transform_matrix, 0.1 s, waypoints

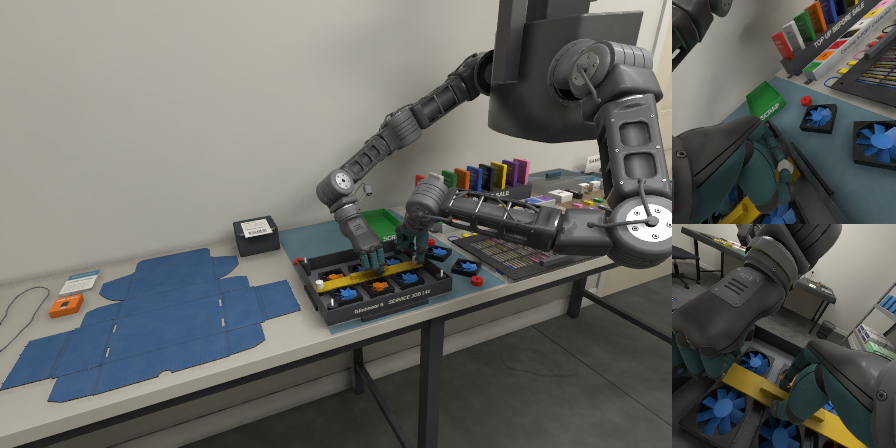R 487 168 838, -20 -4 -98, -23 97 1, 10, tips 17 28 124, 16 62 125, 6 44 74, -10 40 65. L 382 140 833, 0 1 -100, -4 100 1, 4, tips 18 -32 106, 18 -60 108, 6 -43 70, -10 -40 62. Base. Camera 659 941 1292, -10 -92 -38, -99 13 -6
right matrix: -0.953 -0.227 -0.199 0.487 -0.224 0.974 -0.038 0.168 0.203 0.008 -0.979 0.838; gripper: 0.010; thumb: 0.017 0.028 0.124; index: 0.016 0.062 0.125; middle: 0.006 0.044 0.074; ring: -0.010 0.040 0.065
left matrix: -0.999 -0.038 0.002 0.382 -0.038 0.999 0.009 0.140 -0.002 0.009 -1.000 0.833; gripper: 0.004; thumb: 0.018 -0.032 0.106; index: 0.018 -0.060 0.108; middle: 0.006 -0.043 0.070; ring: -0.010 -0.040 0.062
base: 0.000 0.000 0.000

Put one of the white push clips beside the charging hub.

right matrix: -0.954 -0.224 -0.199 0.482 -0.219 0.974 -0.047 0.162 0.204 -0.002 -0.979 0.820; gripper: 0.000; thumb: 0.017 0.043 0.120; index: 0.017 0.052 0.122; middle: 0.006 0.044 0.071; ring: -0.010 0.040 0.063
left matrix: -0.999 -0.048 0.002 0.380 -0.048 0.999 0.012 0.141 -0.003 0.012 -1.000 0.843; gripper: 0.000; thumb: 0.019 -0.044 0.100; index: 0.020 -0.048 0.100; middle: 0.006 -0.043 0.069; ring: -0.010 -0.040 0.060
base: -0.001 0.000 0.000
